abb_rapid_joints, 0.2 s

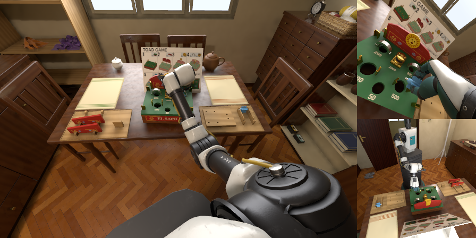R joints 36 12 85 -8 -87 26, 591 -366 169, -1 -2 -100, 85 -53 0, 11, tips 16 31 124, 24 57 125, 6 57 125, -10 43 56, -22 42 51. Torso joints 347. Base. Head -30 48. Camera 78 -42 684, 55 -33 -77, -50 -87 2
MoveAbsJ [36.1,11.7,85.2,-7.9,-86.7,26.2], vmax, fine, tool0;
g_MoveTo 10.7;
Set_thumb [15.8,31.2,124.1];
Set_index [24.3,56.8,125.1];
Set_middle [5.6,57.1,125.0];
Set_ring [-9.7,42.8,55.9];
Set_little [-22.0,41.7,51.2];
Set_torso [347.4];
Set_base [0.0,0.0,0.0];
Set_head [-30.0,48.1];

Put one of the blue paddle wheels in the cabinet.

MoveAbsJ [35.8,9.3,82.6,-10.3,-84.0,27.1], vmax, fine, tool0;
g_MoveTo 0.0;
Set_thumb [18.2,44.1,120.8];
Set_index [22.3,48.0,121.9];
Set_middle [5.4,53.9,123.8];
Set_ring [-9.8,43.0,55.6];
Set_little [-21.4,40.8,51.9];
Set_head [-29.9,48.1];
